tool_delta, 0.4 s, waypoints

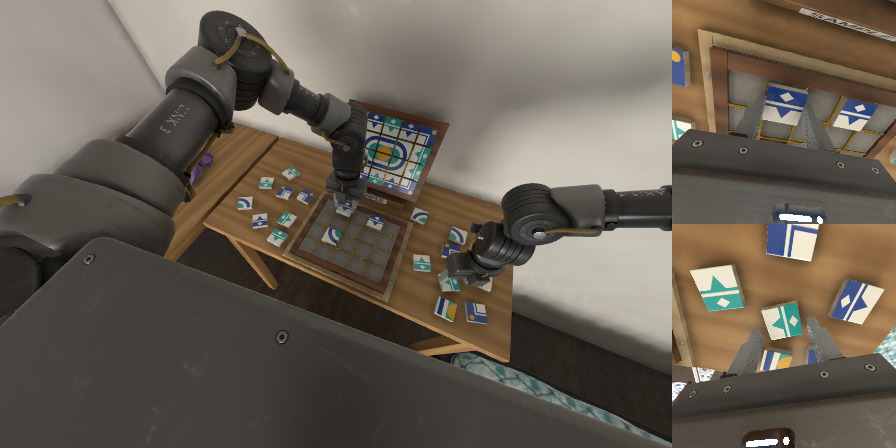R 322 593 200, 0 100 0, 100 0 2, 58. L 31 583 439, 1 100 1, 91 0 -42, 47. Base. Camera 1414, 0 84 53, 100 0 0

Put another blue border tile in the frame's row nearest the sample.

R500500506500500500500 L500500504500500500494 B500500500
